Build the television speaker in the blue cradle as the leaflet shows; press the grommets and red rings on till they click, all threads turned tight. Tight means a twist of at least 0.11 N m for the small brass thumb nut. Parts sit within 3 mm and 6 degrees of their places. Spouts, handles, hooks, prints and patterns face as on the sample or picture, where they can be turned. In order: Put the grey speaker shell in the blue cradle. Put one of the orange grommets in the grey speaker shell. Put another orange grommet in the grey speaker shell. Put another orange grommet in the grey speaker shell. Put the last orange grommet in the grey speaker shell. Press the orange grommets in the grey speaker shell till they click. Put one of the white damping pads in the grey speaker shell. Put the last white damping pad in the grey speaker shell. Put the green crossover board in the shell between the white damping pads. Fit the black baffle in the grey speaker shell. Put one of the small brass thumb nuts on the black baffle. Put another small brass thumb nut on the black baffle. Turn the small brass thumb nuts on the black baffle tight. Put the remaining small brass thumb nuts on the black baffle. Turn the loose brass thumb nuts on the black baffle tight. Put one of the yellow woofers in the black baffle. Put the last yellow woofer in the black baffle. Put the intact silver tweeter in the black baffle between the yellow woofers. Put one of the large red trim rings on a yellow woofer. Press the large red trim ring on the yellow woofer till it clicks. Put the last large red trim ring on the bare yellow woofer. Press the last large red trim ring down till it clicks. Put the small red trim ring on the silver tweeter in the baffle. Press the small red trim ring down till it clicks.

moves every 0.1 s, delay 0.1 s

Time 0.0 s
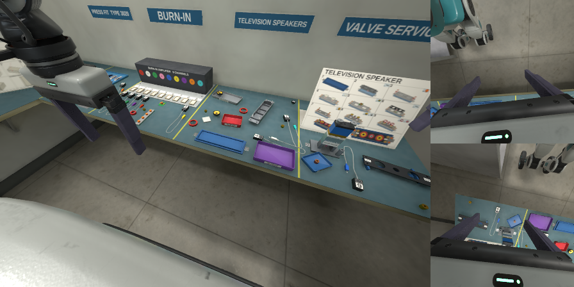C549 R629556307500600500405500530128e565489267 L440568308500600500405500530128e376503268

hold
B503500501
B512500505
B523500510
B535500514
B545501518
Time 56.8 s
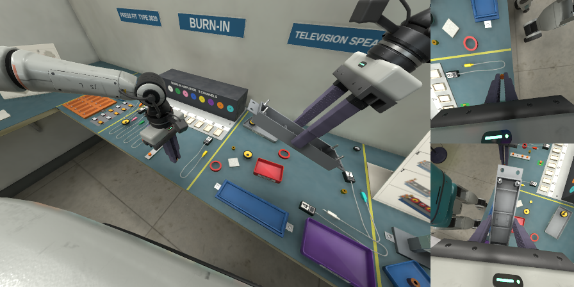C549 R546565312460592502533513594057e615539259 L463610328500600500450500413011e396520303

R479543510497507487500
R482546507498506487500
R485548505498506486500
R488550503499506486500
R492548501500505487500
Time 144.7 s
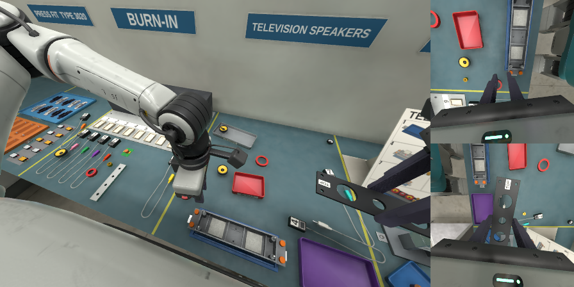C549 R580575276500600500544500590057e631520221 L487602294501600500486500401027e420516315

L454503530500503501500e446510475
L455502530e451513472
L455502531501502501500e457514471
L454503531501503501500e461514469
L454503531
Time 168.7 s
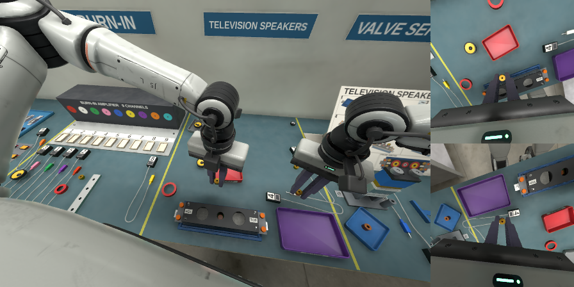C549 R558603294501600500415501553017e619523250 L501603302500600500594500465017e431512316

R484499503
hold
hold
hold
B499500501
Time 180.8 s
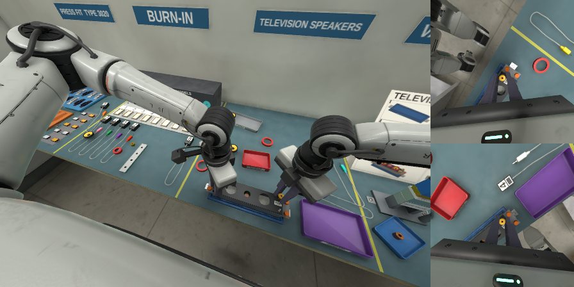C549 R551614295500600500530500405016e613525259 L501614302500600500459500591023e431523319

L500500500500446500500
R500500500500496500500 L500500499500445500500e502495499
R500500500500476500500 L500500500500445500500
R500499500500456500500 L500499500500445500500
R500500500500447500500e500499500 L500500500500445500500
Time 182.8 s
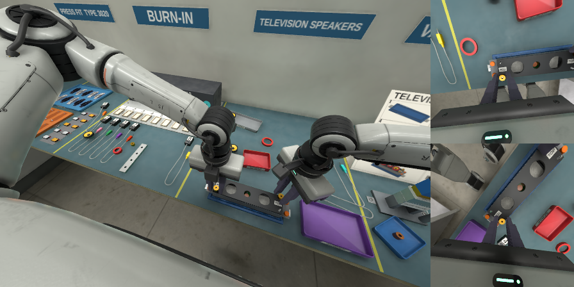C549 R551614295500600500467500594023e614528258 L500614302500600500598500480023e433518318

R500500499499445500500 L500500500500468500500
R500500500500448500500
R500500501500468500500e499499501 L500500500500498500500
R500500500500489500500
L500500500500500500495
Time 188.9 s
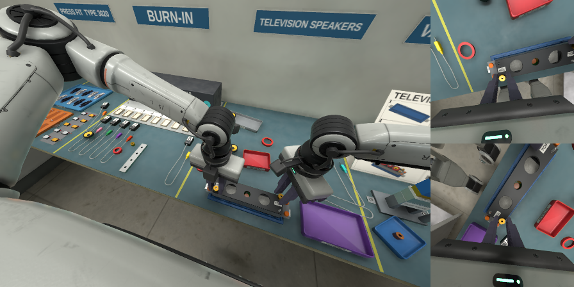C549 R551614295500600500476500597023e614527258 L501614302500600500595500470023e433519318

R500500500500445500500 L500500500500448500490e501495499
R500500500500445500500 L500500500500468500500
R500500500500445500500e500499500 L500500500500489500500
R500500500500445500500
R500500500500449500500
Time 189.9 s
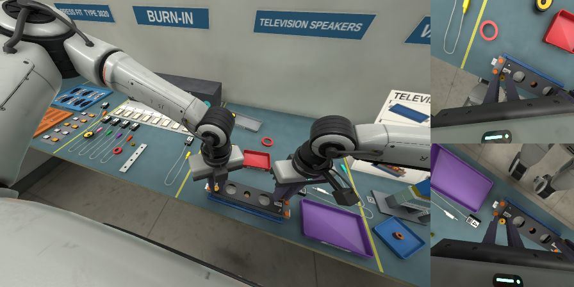C549 R551615295500600500401500489023e614529258 L501614302500600500596500530016e433517318

hold
hold
R500500500
hold
R500500500500500501496 L500500500500504500500
L500500500500524500500
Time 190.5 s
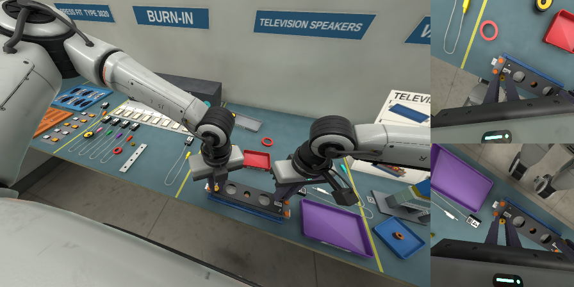C549 R551615295500600500401500490016e614529259 L501614302500600500596500530016e433517318

R500500500500500500500 L500500500500544500500
L500500500500553500500e501502500
R500500500500504500500 L500500500500555500500
R500500500500523500500e498496501 L500500500500555500500
R500500500500544500500 L500500500500555500500
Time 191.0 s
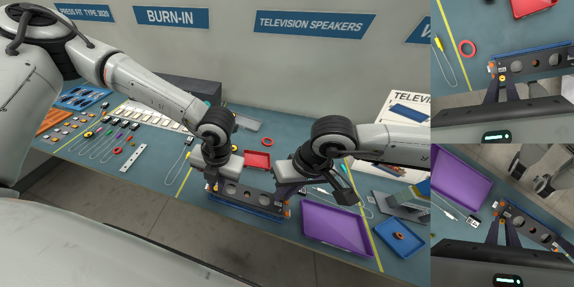C549 R551614295500600500400500492016e614529258 L501614301500600500589500455016e433518318

R500500500500553500500 L500500500500555500500
R500500500500555500500 L500500500500555500500e501500500
R500500500500555500500 L500500500500555500500
R500500500500555500500 L500500500500555500500
R500500500500555500500e498496501 L500500500500556500500
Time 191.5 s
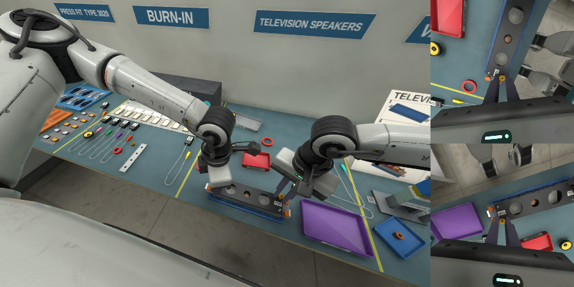C549 R551614295500600500435500576016e614528258 L501614301500600500506500400016e433520318

R500500500500555500500 L500500500500556500500
R500500500500556500500 L500500500500555500500e500500500
R500500500500556500500 L500500500500555499500
R500500500500555500500 L500500500500555500500
R500500500500555500500 L500500500500555500500
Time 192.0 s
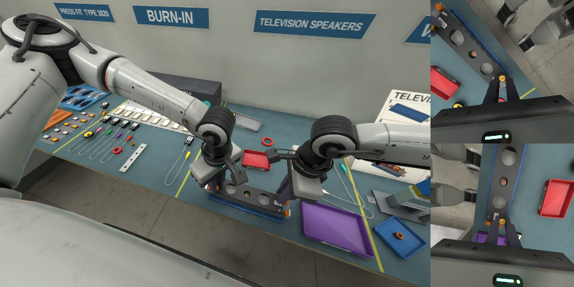C549 R551614295500600500534500594016e614527258 L500614302500600500416500445016e432521319

R500500500500555500500e499497500 L500500500500555500500e499501501
R500500500500555500500 L500500500500555500500
R500500500500555500500 L500500500500555500500
R500500500500555500500 L500500500500555500500e500501500
R500500500500555500500e498497501 L500500500500556500500
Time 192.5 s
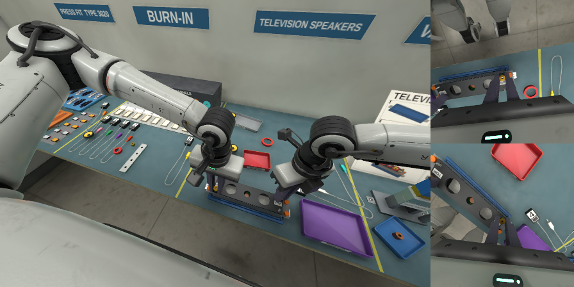C549 R551615295500600500598500518016e614527259 L500615302500600500410500545016e431523319

R500500500500552500500 L500500500500552500500
R500500500500532500500 L500500500500532500500
R500500500500511500500 L500500500500511500500
hold
hold
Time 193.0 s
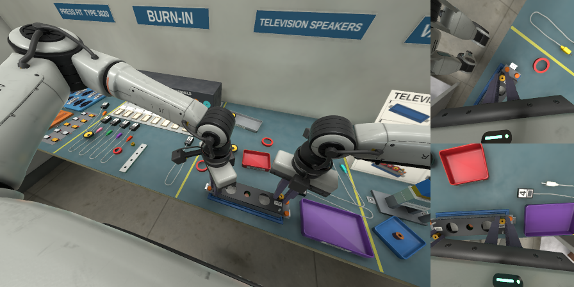C549 R551615295500600500587500450016e613526259 L500615302500600500461500592016e431524319

R500500500500523500500 L500500500500500500510
R500500500500547500500 L500500500500500500507
R500500500500554500500e499496500
R500500500500551500510 L500500500500496500500
R500500500500532500507 L500500500500476500500
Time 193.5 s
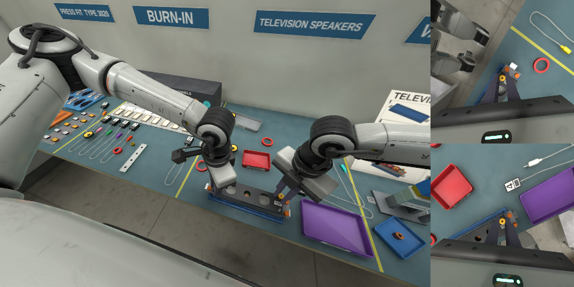C549 R551615295500600500547500412016e613526259 L500614302500600500461500592026e431524319

R500500500500511500500 L500500500500456500500e500498500
L500500500500447500500
R500500500500496500500 L500500500500445500500e502495499
R500500500500477500500 L500500500500445500500
R500499500500456500500 L501500500500445500500
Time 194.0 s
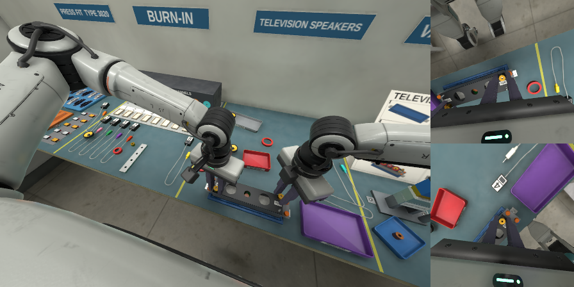C549 R551615295500600500523500403023e613525259 L500615302500600500408500540023e432523319

R500500500500447500500 L500500500500445500500
R501500500500445500500e500499500 L500500500500445500500e500497500
R501500500500445500500 L500500500500445500500
R500500500500445500500 L500500500500445500500
R500500500500445500500 L500500500500445500500e501496499
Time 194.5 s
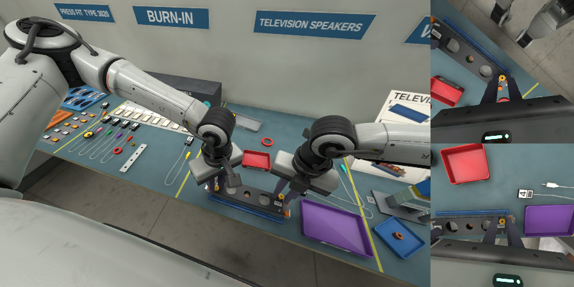C549 R551615295500600500592500461023e613526259 L501615302500600500420500441023e432522319

R500500500500444500500 L500500500500445500500
R500500500500444501500e501501499 L500500499500445500500
R499500500500445501500 L500500500500444500500
R500500500500445500500 L500500500500444500500
R500500500500445500500e499499500 L500500500500445500500e501495499
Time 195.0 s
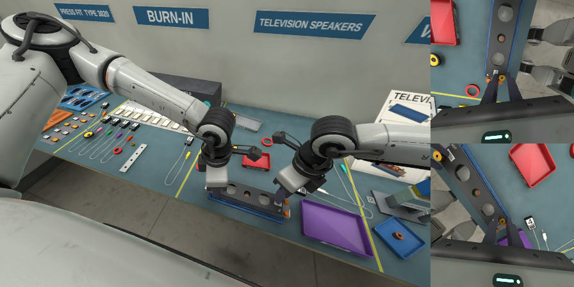C549 R551615295500600500579500561023e614527258 L501615302500600500512500401023e433521318

R500500500500445500500 L500500500501445500500
R500500500500445500500 L500499500501445500500
R500500500500445500500 L500500500500445500500
R500500500500445500500e500500500 L500500500500445500500
R500500500500445500500 L500500500500445500500
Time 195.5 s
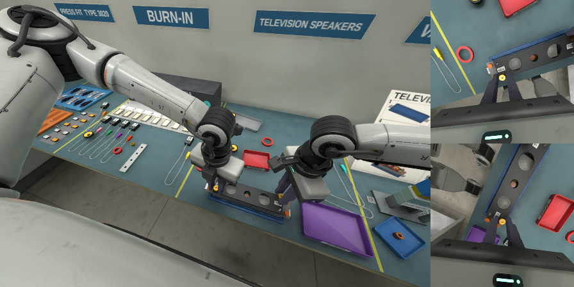C549 R551614295500600500487500599023e614528258 L501614302500600500592500460023e433519318

R500500500500445500500 L500500500500449500490e502494499
R500500500500445500500 L500500500500468500500
R500500500500445500500 L500500500500489500500
R500500500500445500500
R500500500500448500500e498498501 L500501500500500500500
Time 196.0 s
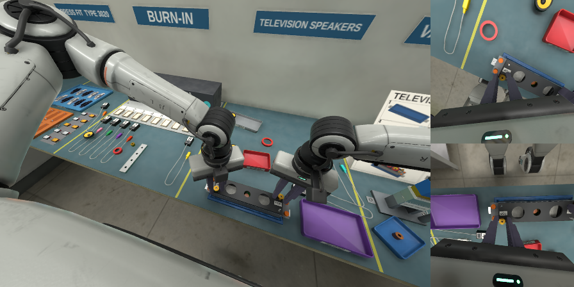C549 R551615295500600500408500539023e614529258 L501615302500600500596500529023e434517318

R500500500500468500500
R500500500500489500500
L500500500500500500496
R500500500500500500490
R500500500
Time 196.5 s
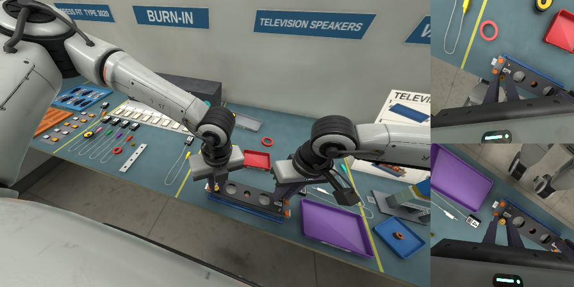C549 R551614295500600500401500489023e614528258 L501614302500600500596500529017e434517318

hold
hold
L500500500500504500500
R500500500500500500496 L500500500500522500500
L500500500500541500500
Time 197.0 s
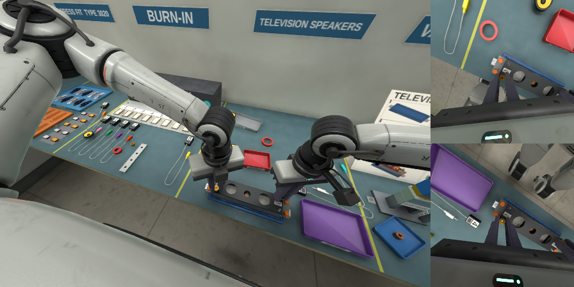C549 R551614295500600500401500490016e614528258 L501614302500600500596500527016e434517318

L500500500500549500500
R500500500500504500500 L500500500500550500500e501500500
R500500500500522500500 L500500500500551500500
R500500500500541500500 L500500500500551500500
R500500500500549500500 L500500500500551500500
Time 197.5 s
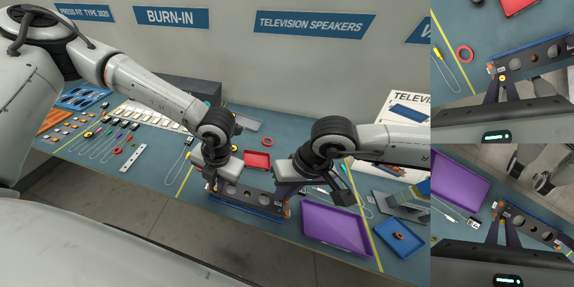C549 R551615295500600500400500504016e614528258 L501615301500600500582500443016e433519318

R500500500500551500500 L500500500500551500500
R500500500500551500500e499497501 L500500500500551500500e500501500
R500500500500551500500 L500500500500551500500
R500500500500551500500 L500500500500551500500
R500500500500551500500 L500500500500551500500
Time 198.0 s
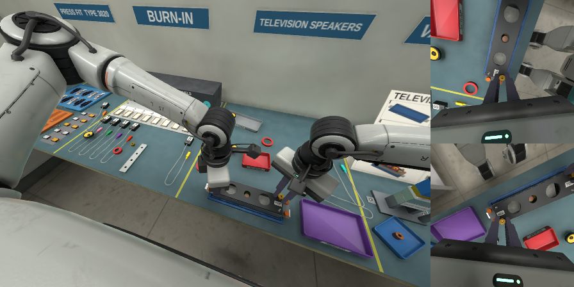C549 R551615295500600500445500584016e614528258 L501615302500600500500500400016e432521318

R500500500500551500500e499498500 L500500500500551500500e500501500
R500500500500551500500 L500500500500551500500
R500500500500551500500 L500500500500551500500
R500500500500551500500e500498500 L500500500500551500500e501500500
R500500500500551500500 L500500500500551500500
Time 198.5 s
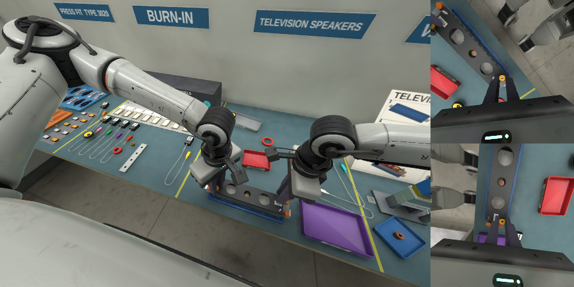C549 R551614295500600500538500593016e614527259 L501614302500600500418500443016e432522319

R500500500500551500500 L500500500500551500500
R500500500500551500500 L500500500500551500500
R500500500500551500500e501497499 L500500500500551500500
R500500500500551500500 L500500500500551500500
R500500500500551500500 L500500500500551500500e500500500
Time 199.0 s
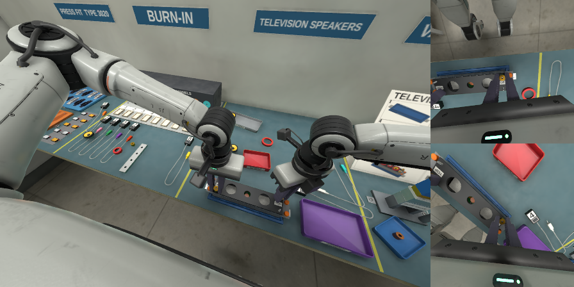C549 R551615295500600500598500521016e614527259 L501615301500600500407500536016e432523319

R500500500500551500500 L500500500500551500500
R500500500500551500500e498498501 L500500500500547500500
R500500500500551500500 L500500500500529500500
R500500500500551500500 L500500500500511500500
R500500500500552499500e499497501
